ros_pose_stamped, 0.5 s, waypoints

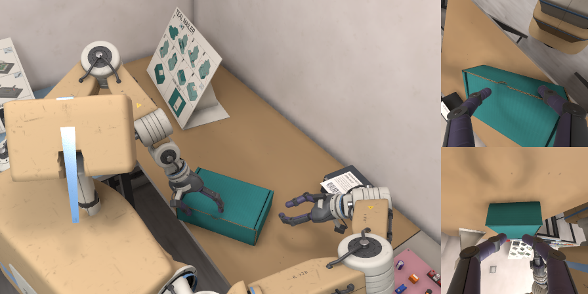R 481 -167 121, -14 78 -61, -98 -18 0, 26, tips 0 -21 146, 0 21 147. L 350 15 88, 24 -34 -91, -43 80 -41, 82, tips 0 50 146, 0 -49 147. Base. Camera -194 -481 1019, 56 46 -68, 65 -76 3
right_pose: {position: {x: 0.4811, y: -0.1670, z: 0.1207}, orientation: {x: -0.690, y: 0.574, z: 0.339, w: 0.283}}
right_gripper: {position: 0.0255}
right_thumb: {thumb_x: 0.0000, thumb_y: -0.0214, thumb_z: 0.1461}
right_index: {index_x: 0.0000, index_y: 0.0207, index_z: 0.1465}
left_pose: {position: {x: 0.3503, y: 0.0154, z: 0.0879}, orientation: {x: -0.245, y: 0.946, z: -0.200, w: 0.073}}
left_gripper: {position: 0.0820}
left_thumb: {thumb_x: 0.0000, thumb_y: 0.0496, thumb_z: 0.1461}
left_index: {index_x: 0.0000, index_y: -0.0490, index_z: 0.1466}
base: {forward: 0.0000, left: 0.0000, turn_left: 0.000}

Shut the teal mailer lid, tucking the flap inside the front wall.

right_pose: {position: {x: 0.4811, y: -0.1670, z: 0.1206}, orientation: {x: -0.690, y: 0.574, z: 0.338, w: 0.282}}
right_gripper: {position: 0.0260}
right_thumb: {thumb_x: 0.0000, thumb_y: -0.0219, thumb_z: 0.1464}
right_index: {index_x: 0.0000, index_y: 0.0211, index_z: 0.1466}
left_pose: {position: {x: 0.3805, y: 0.0284, z: 0.0883}, orientation: {x: -0.244, y: 0.946, z: -0.201, w: 0.073}}
left_gripper: {position: 0.0821}
left_thumb: {thumb_x: 0.0000, thumb_y: 0.0491, thumb_z: 0.1461}
left_index: {index_x: 0.0000, index_y: -0.0492, index_z: 0.1466}
base: {forward: 0.0000, left: -0.0002, turn_left: 0.000}
